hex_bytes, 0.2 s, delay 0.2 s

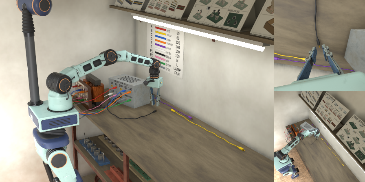R 122 898 2463, 5 100 6, -83 0 55, 25. Base. Camera 966, 0 31 95, 100 1 0

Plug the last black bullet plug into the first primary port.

84C7FD8E68087F8832D20800800800
